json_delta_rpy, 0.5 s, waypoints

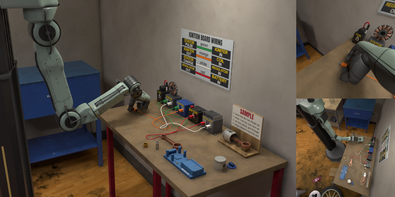R 495 269 8, -21 33 -92, 81 59 3, 15, tips 22 32 129, 23 80 131, 8 52 90, -13 48 80. Base. Camera 217 -1505 734, 18 92 -35, 98 -19 0

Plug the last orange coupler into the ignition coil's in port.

{"arm": {"position": {"x": -1.5, "y": 3.2, "z": -11.5}, "rotation": {"roll": 0.1, "pitch": -0.1, "yaw": 0.0}, "grip": 0.05, "thumb": {"thumb_x": 0.5, "thumb_y": 7.8, "thumb_z": -2.6}, "index": {"index_x": 0.9, "index_y": -8.0, "index_z": -2.6}, "middle": {"middle_x": -0.1, "middle_y": 0.0, "middle_z": -3.1}, "ring": {"ring_x": 0.0, "ring_y": 0.0, "ring_z": -2.6}}, "base": {"forward": -0.3, "left": 0.0, "turn_left": 0.0}}
